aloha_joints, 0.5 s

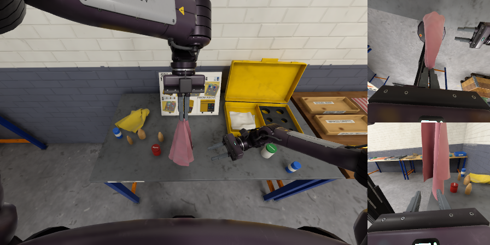R joints 58 53 -95 79 -36 63 19, 419 -129 209, -23 95 -22, 97 24 0, 39. L joints 135 -4 -133 81 -63 81 -8, 415 -2 470, -50 0 -86, 12 -99 -7, 3. Torso joints 944. Base. Head 0 52. Camera 132 -3 798, 62 0 -79, 0 -100 0
[2.363, -0.072, -2.317, 1.417, -1.099, 1.415, -0.135, 0.02, 1.008, 0.930, -1.655, 1.381, -0.632, 1.095, 0.334, 0.36, 0.944, 0.000, 0.000, 0.000, 0.000, 0.899]

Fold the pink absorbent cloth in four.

[2.363, -0.074, -2.318, 1.416, -1.098, 1.416, -0.136, 0.05, 0.787, 1.011, -1.491, 1.542, -0.465, 0.969, 0.439, 0.31, 0.944, 0.000, 0.000, 0.000, 0.000, 0.899]
